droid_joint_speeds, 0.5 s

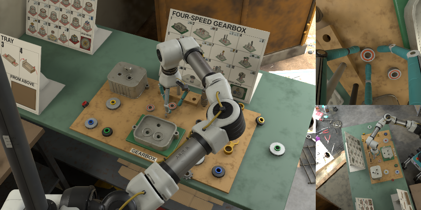R joints 131 53 -116 80 -75 86 100, 664 -329 23, 0 0 -100, -22 98 0, 47, tips 0 -30 200, 26 15 199, -26 15 199. Torso joints 141. Base. Camera -278 -378 1157, 64 7 -77, 3 -100 -7

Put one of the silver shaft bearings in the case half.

[0.00, 0.00, 0.00, 0.00, 0.00, 0.00, 0.00, 0.83, 0.000, 0.024, -0.001, -0.016, -0.008, -0.001, 0.016, -0.008, 0.000, 0.000, 0.000, 0.000, 0.000]
